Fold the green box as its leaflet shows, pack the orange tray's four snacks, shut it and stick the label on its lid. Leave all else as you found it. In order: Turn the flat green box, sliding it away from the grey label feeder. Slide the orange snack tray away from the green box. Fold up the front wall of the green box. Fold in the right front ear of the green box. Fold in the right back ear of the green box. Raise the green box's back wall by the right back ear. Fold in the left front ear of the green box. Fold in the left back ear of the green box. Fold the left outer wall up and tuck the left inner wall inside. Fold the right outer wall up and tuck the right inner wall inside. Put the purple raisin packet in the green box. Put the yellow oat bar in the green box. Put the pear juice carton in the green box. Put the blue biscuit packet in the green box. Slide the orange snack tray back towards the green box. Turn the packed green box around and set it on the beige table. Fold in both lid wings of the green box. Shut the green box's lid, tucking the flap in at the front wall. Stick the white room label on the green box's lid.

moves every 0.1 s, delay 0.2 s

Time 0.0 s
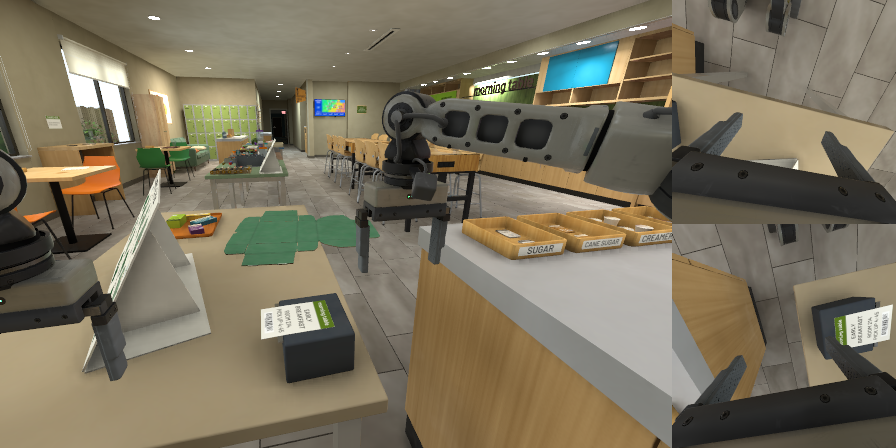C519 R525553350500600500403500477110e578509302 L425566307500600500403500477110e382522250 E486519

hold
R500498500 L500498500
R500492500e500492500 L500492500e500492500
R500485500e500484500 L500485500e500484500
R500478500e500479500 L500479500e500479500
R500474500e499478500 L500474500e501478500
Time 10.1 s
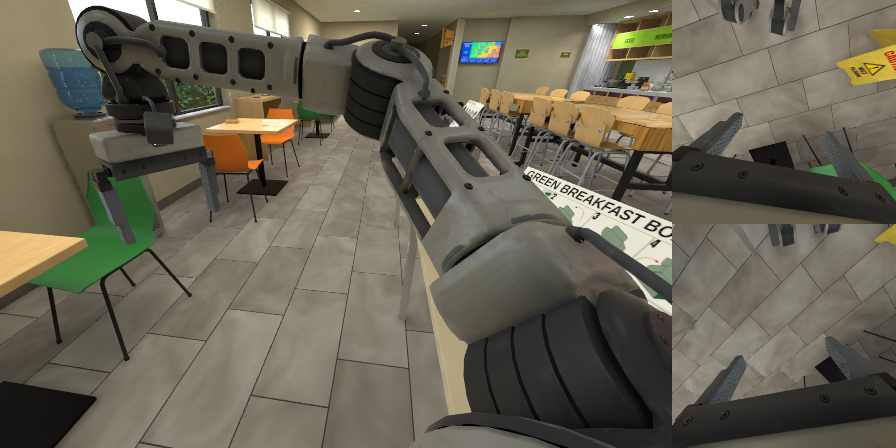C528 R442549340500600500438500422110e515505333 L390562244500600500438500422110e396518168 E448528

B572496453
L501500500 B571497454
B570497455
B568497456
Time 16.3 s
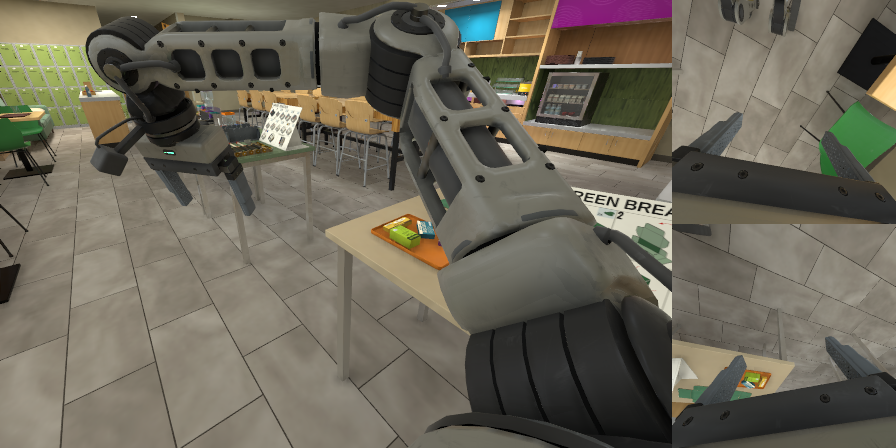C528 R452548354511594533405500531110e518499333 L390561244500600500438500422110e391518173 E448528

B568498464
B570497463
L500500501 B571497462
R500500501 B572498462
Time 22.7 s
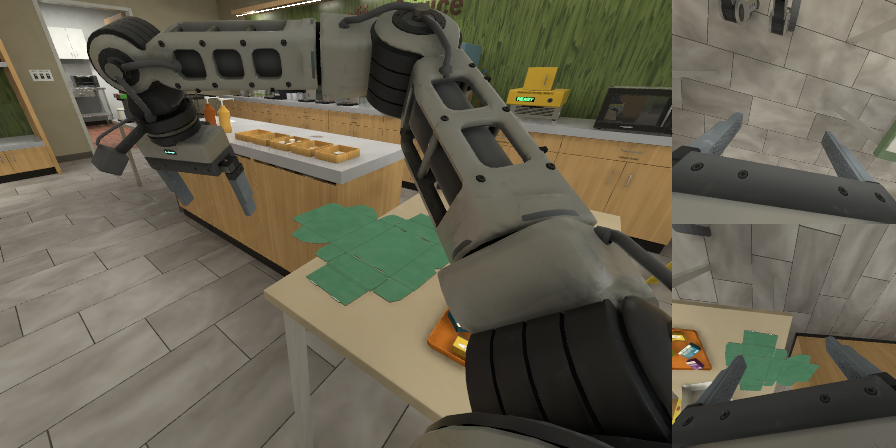C528 R453548354511594533405500532110e519499333 L390562244500600500438500422110e392518173 E448528

L500500499 B552498443
B547498449
B541498455
B534498462
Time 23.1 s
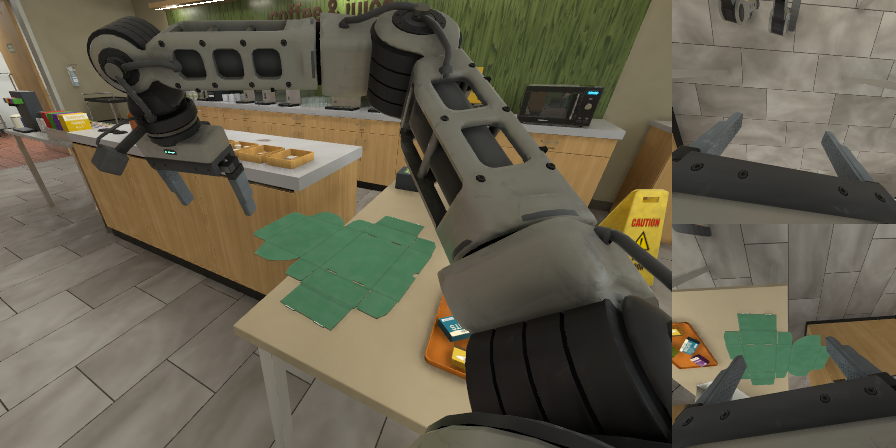C528 R453549354511594533405500532110e519499333 L390562244500600500438500422110e392518173 E448528

R500499499 B527499470
R500499499 B520500478
B513500486
R499500499500499500500 L500500498 B506500493
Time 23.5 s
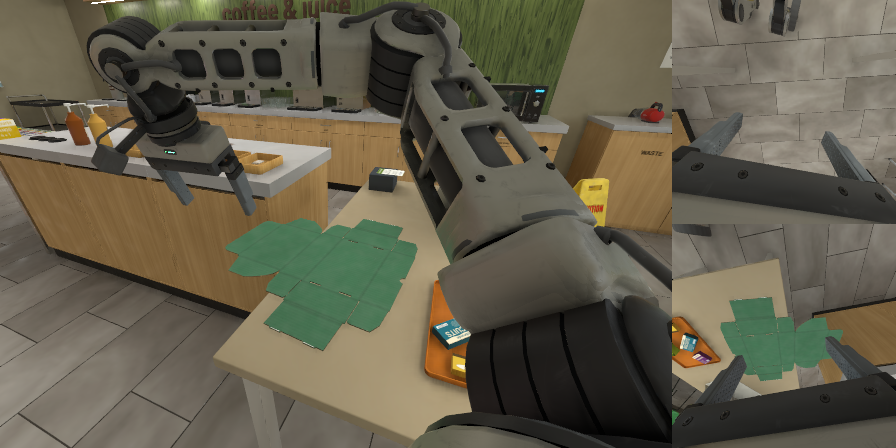C528 R453549354511594533405500532110e519499333 L390562244500600500438500422110e392518173 E448528

hold
hold
hold
hold
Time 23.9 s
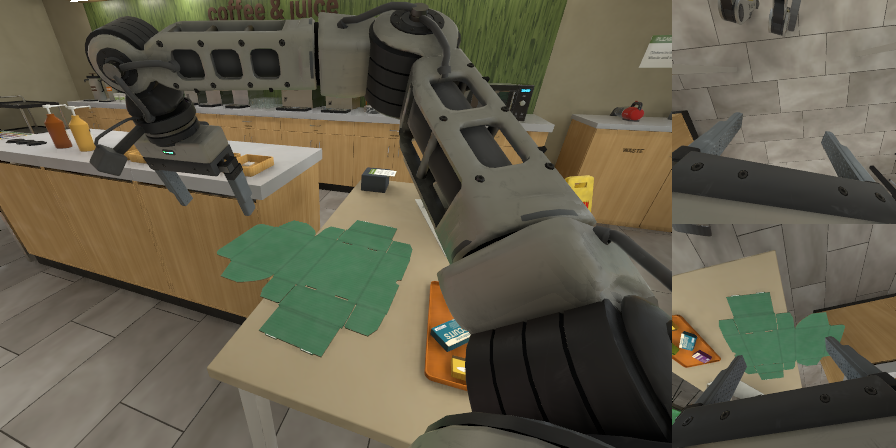C528 R452549354511594533405500531110e518499333 L390562244500600500438500422110e391518172 E448528

hold
B506500499
B517500496
B532500492
B544499488
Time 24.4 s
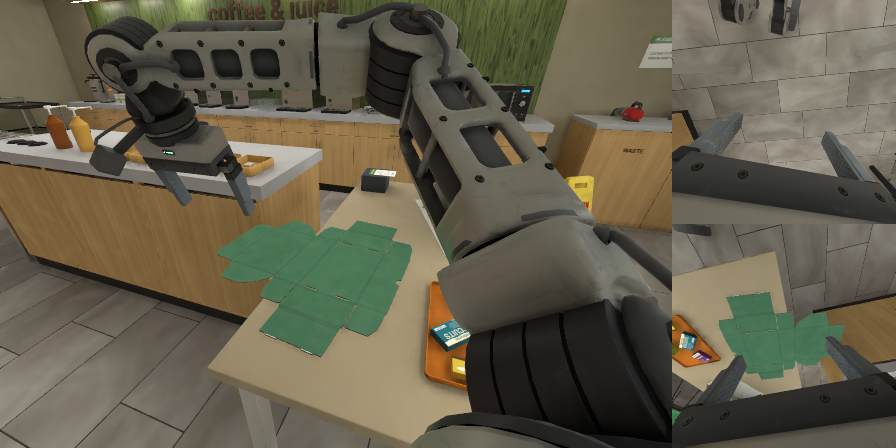C528 R452548354511594533405500531110e518499333 L390562244500600500438500422110e391518173 E448528

B554499486
B559499485
B560500485
B557499485
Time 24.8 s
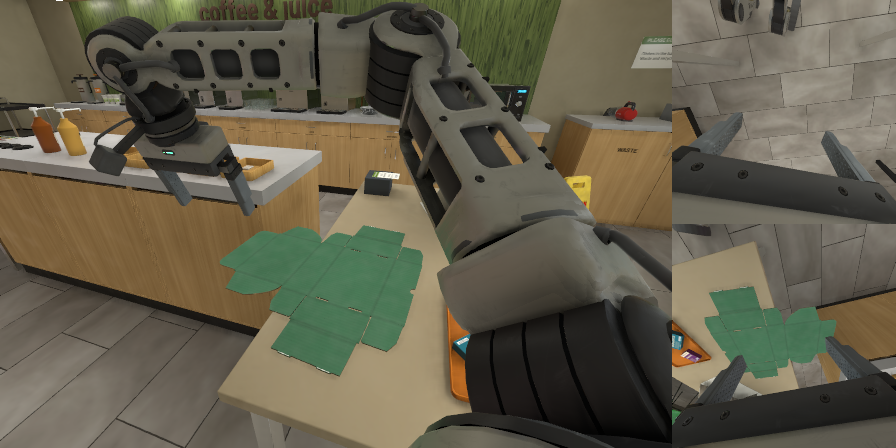C528 R452548354511594533405500531110e518499333 L390562244500600500438500422110e391518173 E448528

B550499487
B540499489
B528500493
B515500496
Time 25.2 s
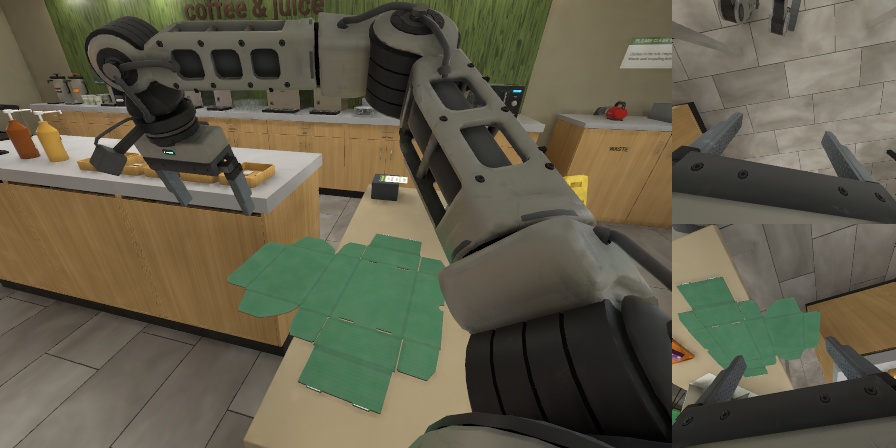C528 R452549354511594533405500531110e519499333 L390562244500600500438500422110e392518172 E448528

B503500496
B498500491
B499500482
B501500471
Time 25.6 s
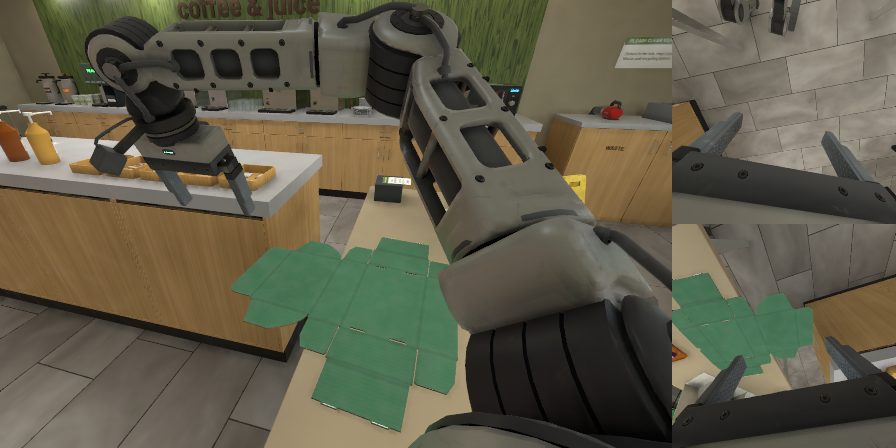C528 R452549354511594533405500531110e519499333 L390562244500600500438500422110e392518172 E448528

R500501501 B501500462
L501500501 B501500454
R502499500 B501500446
R501500501 L500500501 B500500439
